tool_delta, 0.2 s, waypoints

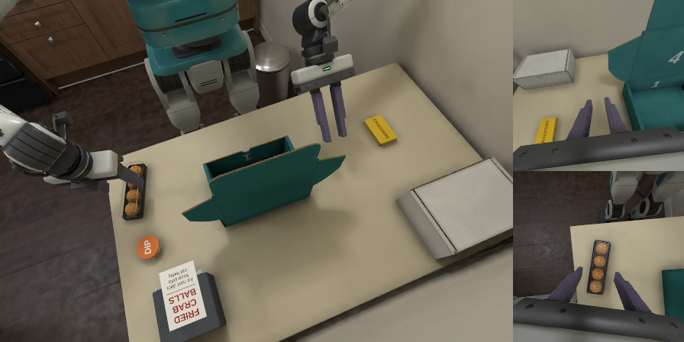R -368 592 261, -2 98 17, 99 0 12, 76. L 158 545 361, 25 71 -66, -94 0 -35, 30. Camera 1471, -5 90 44, 100 5 0

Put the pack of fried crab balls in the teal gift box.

R502499537499500501500 L500500500500501500500
